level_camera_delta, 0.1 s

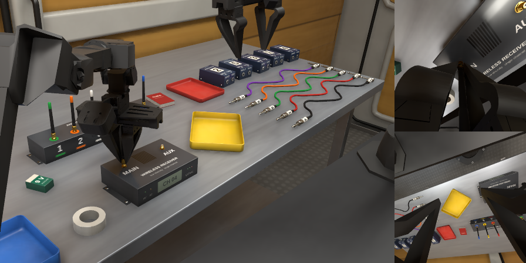R 104 186 700, 9 100 1, -74 7 -67, 66. L -120 395 647, 3 100 -2, 97 -4 -23, 8. Camera 1305, 2 46 89, 100 -5 0

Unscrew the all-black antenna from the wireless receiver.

R500500500500500500500 L500500500500499500513
